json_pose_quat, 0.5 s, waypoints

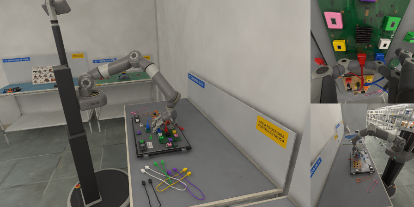R 477 -382 65, -4 31 -95, -95 29 14, 9, tips 0 -18 156, 30 95 176, 0 14 159, -30 95 176. Base. Camera -148 -1444 739, 43 83 -36, 87 -48 -6
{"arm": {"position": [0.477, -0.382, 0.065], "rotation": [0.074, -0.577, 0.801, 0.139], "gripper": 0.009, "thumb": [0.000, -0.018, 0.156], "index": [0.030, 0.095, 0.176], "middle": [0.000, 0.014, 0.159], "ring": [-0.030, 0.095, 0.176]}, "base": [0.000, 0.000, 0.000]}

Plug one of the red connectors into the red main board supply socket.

{"arm": {"rotation": [0.076, -0.578, 0.801, 0.137], "gripper": 0.000, "thumb": [0.000, 0.002, 0.143], "middle": [0.000, -0.020, 0.134]}}
